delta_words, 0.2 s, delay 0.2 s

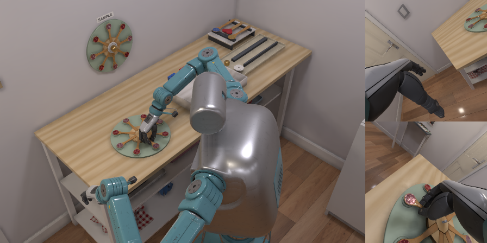R -175 1293 1251, 4 100 -4, -79 1 -61, 5, tips 16 36 125, 24 55 126, 7 57 125. L -307 1148 789, 0 100 0, 85 0 -53, 96, tips 15 12 123, 21 -106 124, 4 -106 125. Base. Camera 2120, -1 68 73, 100 2 0

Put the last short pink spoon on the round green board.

R down 1 close 2t500500500i500500500
